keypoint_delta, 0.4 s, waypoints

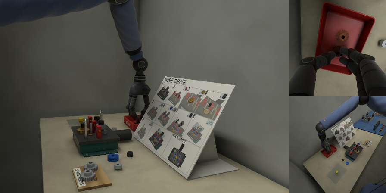R -23 273 1212, 0 100 0, -85 0 -53, 11, tips 0 -18 177, 15 15 178, -15 15 178. Camera 323, 0 14 99, 100 -3 0

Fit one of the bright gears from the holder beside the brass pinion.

R490449454504500505497500497t500498499i500503500m500503500
